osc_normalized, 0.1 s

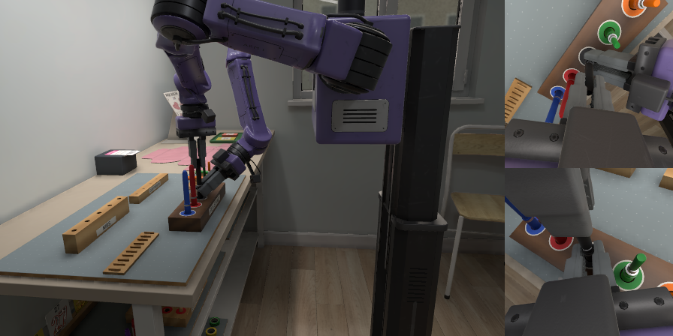R 421 -1 868, 64 51 -57, 62 -79 0, 14. L 427 5 944, 0 0 -100, -89 -46 0, 11. Base. Camera 158 915 1183, 13 -96 -26, -99 -13 -3

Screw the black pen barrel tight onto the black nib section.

[0.000, 0.000, 0.000, 0.000, 0.000, 0.000, 0.99, 0.000, 0.000, 0.000, 0.000, -0.004, -0.312, 0.86, 0.000, 0.000, 0.000]
